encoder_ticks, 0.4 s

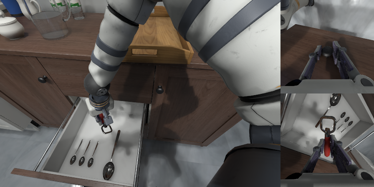R joints 146 3 27 106 -79 -22 92, 441 -76 645, 19 10 -98, 11 99 12, 17. L joints 106 27 15 104 -62 27 -12, 288 137 456, 14 -56 -82, 67 66 -34, 33. Torso joints 349. Camera 139 -47 1100, 52 -40 -75, -61 -79 0
3707,2087,2360,3255,1148,1802,3091,17,3252,2353,2221,3228,1348,2357,1917,33,349

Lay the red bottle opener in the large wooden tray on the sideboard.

3745,2299,2559,3263,1348,1649,2823,0,3248,2287,2285,3150,1371,2293,1974,23,350
